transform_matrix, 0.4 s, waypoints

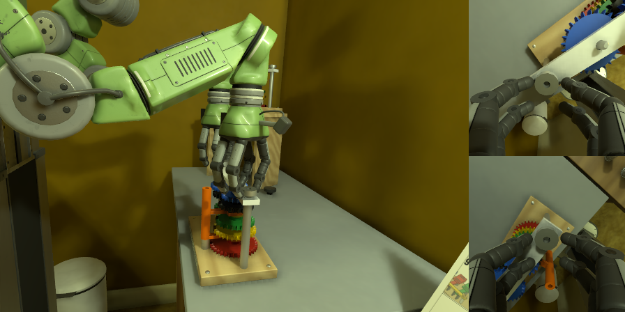R 326 -148 180, 0 0 -100, -85 -53 0, 35, tips 19 -25 146, 18 25 146, -18 24 147, -18 -25 146. L 341 78 179, 0 0 -100, -66 -76 0, 34, tips 18 25 146, 18 -25 147, -18 -25 146, -18 25 146. Base. Camera 146 -605 335, 33 92 -20, 94 -33 5
right matrix: 0.530 -0.848 -0.002 0.326 -0.848 -0.530 0.002 -0.148 -0.003 0.000 -1.000 0.180; gripper: 0.035; thumb: 0.019 -0.025 0.146; index: 0.018 0.025 0.146; middle: -0.018 0.024 0.147; ring: -0.018 -0.025 0.146
left matrix: 0.755 -0.655 0.004 0.341 -0.655 -0.755 -0.004 0.078 0.006 0.001 -1.000 0.179; gripper: 0.034; thumb: 0.018 0.025 0.146; index: 0.018 -0.025 0.147; middle: -0.018 -0.025 0.146; ring: -0.018 0.025 0.146
base: 0.000 0.000 0.000

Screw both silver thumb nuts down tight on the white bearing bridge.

right matrix: 0.817 -0.576 0.000 0.321 -0.576 -0.817 0.003 -0.153 -0.002 -0.002 -1.000 0.182; index: 0.018 0.026 0.146; middle: -0.018 0.024 0.146; ring: -0.018 -0.024 0.146
left matrix: 0.951 -0.309 -0.001 0.337 -0.309 -0.951 0.002 0.072 -0.001 -0.002 -1.000 0.179; gripper: 0.035; thumb: 0.018 0.025 0.147; middle: -0.018 -0.024 0.146; ring: -0.018 0.024 0.146
